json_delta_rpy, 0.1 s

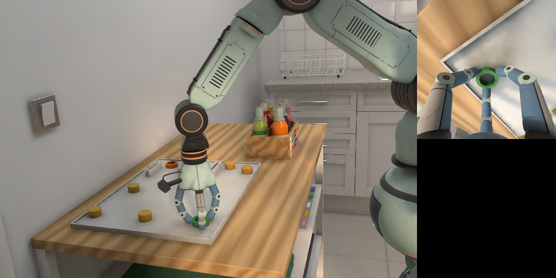R 479 204 23, 0 -1 -100, 48 -88 1, 39, tips 0 -25 147, 24 14 147, -25 15 147. Base. Camera 127 1021 478, 34 -90 -28, -94 -34 -8

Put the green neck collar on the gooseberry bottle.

{"arm": {"position": {"x": 0.0, "y": 0.1, "z": 0.4}, "grip": 0.16, "thumb": {"thumb_x": 0.0, "thumb_y": 3.9, "thumb_z": -1.8}, "index": {"index_x": -5.2, "index_y": -3.5, "index_z": -2.3}, "middle": {"middle_x": 5.5, "middle_y": -3.0, "middle_z": -2.8}}}
